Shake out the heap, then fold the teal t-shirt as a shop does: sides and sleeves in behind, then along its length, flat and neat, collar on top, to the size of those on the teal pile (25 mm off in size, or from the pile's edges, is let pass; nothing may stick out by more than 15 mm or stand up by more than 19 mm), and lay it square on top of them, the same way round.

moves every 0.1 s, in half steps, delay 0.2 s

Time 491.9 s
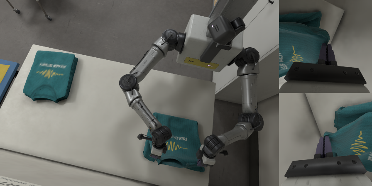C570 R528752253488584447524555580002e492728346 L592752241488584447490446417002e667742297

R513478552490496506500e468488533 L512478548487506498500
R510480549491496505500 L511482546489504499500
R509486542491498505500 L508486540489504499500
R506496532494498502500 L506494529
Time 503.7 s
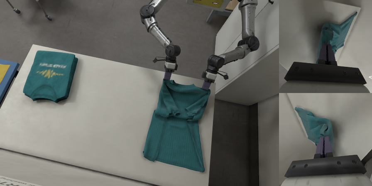C570 R554762371488567427504574567002e522735478 L616763355481567428476426437002e694746430

hold
hold
B495499500
B482499500
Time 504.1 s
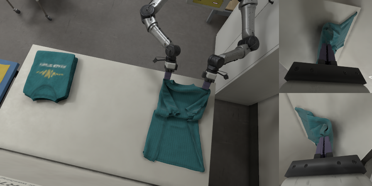C570 R554762371488567426504574567002e522735478 L616762355480567428476426437002e694746430

B467499500
B459499500
B462499500
B475499500
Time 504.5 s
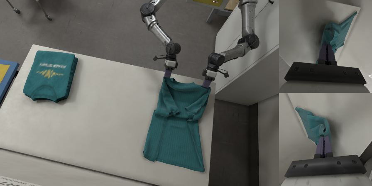C570 R555761376488566426504575567002e524735485 L617761360480567428476426438002e695746436

hold
hold
hold
hold
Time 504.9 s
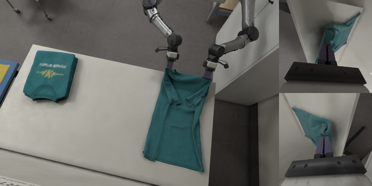C570 R558763391488567427504574567002e526735496 L620764375481567429475426437002e698746448

hold
hold
hold
hold
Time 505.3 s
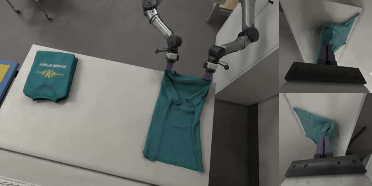C570 R558762389488567427504574567002e526735495 L620763373481567429476426437002e698746447

hold
hold
hold
hold
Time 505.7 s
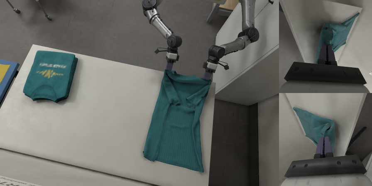C570 R558762388488567426504574567002e526735495 L620762372481567428476426437002e698746447

R500504503 L501504504
R502510509497500500500 L503510510497502500500
R503520519496498501500 L506518519496504501500
R505526525496498501500 L505524525493504501500
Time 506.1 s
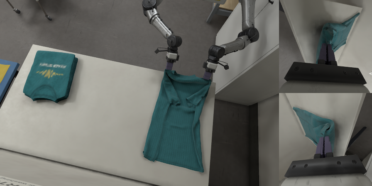C570 R558762389488567426504574567002e526735495 L620763373480567428476426437002e698746447

R506530526496498501500 L505528527493504501500
R507530523493498501500 L505530525494504500500
R505532522 L505528522496504501500
R504530520496498501500 L505530522496502501500
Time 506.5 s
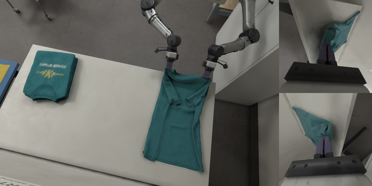C570 R559766393488565425503576565002e523739499 L621767377479564426474424441002e703751449

R504532520 L504532520
R504532520 L501534520
R503530519 L501530517
R503526513 L502526514
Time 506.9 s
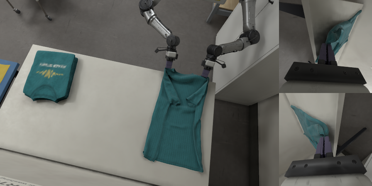C570 R560774398489562422502579562002e520743503 L622774382477561425474421444002e706756451

R502520509 L501518510
R501512504 L500512506
hold
R500502500 L500502500
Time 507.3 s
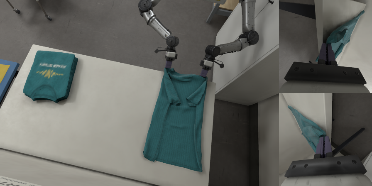C570 R561779401489562422502579562002e520747505 L622779385477561425474421444002e708760452

hold
hold
hold
hold
R500500500500500500534 L500500500500500500534
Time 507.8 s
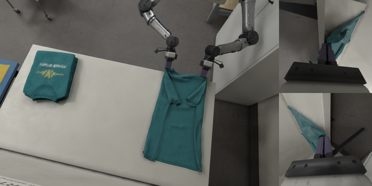C570 R561780401489562422502579562002e519747505 L622780385477562425474421444002e708760452

hold
hold
hold
hold
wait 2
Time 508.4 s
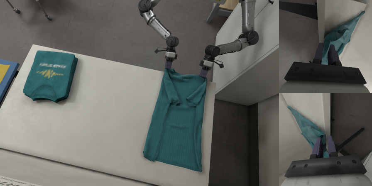C570 R561780401489562422502579562021e520747505 L622780385477562425474421444023e708760452

hold
R501496504 L501496504
R503484516 L505486515e510490497
R502470527503502500508 L508470525502500499507
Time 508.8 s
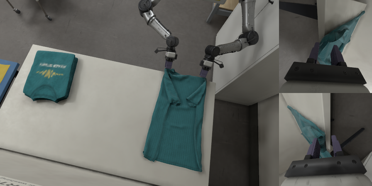C570 R561780401489562422502579562036e520747505 L622780385477562425474421444036e708760453

R501452526512504498500 L509452523512500495500
R499438514523506496512 L510440515523500493512
R494432502532506494500 L510432502531500490500
R493434498535506494510 L510432497533500490516
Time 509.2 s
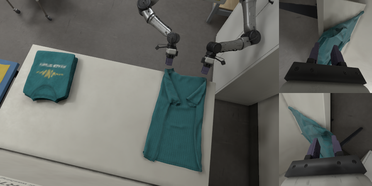C570 R561774406488564424503576565036e517744506 L624774390478564427473424441036e710757451

R490434501536508493500e518436469 L513434497536500490500
R487434503538508492503e519440473 L518436500535500489504
R477436504536508490500 L524434498535500489500
R469438503535508489503 L529434497535500489503
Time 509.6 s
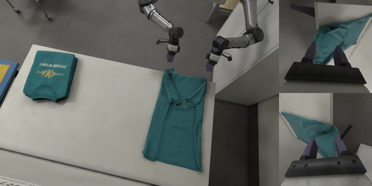C570 R559760407488581443510558581053e519731500 L626760390483581444468442425052e706746447

R466442503531506490500 L532442494532500491500
R469450503525506492500 L530452495526500494500
R476468502519504494500 L521466497519500494500
R484480503510502497500 L514480498512500495500
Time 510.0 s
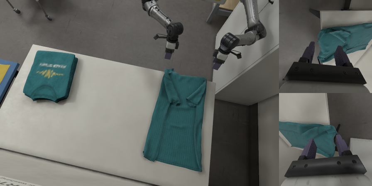C570 R554747407492594465518535592059e524722496 L632747389489594466464465414059e702734445

R493492501504502499500 L507492499
R496498501503502500504
R500502500
R500500500
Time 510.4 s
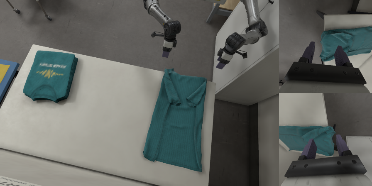C570 R550742408495597474521526594059e526718494 L636742389492597476463475411059e700729444

hold
hold
R500500500498500501497
hold
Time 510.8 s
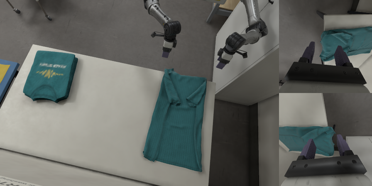C570 R550742408495597475521525594063e526718494 L636742389492597475463474411059e700729444

hold
R500500500502500499507
B504500500
B514501500
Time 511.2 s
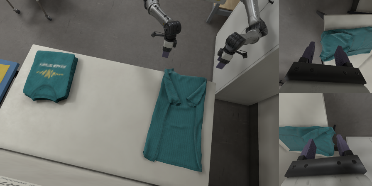C570 R550742408494597475521526594060e526718494 L636742389492597475463474411059e700729444

B527501500
R499496490497500500500 B541501500
B551502500
R496496493 B558502500
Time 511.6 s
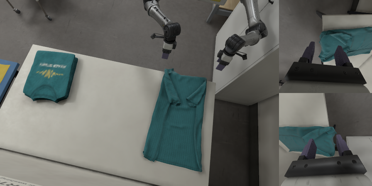C570 R549742404495597476521525594060e525718488 L635742385492597476463475411059e699729439

B562502500
B563502499
B560502499
B554502500
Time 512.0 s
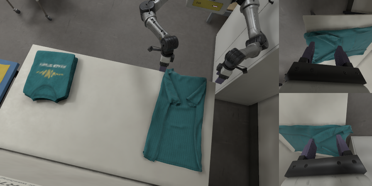C570 R544742379495597474521526594060e520718465 L630742360492597475463474411059e694729415

B545501500
B533501500
B520501500
hold
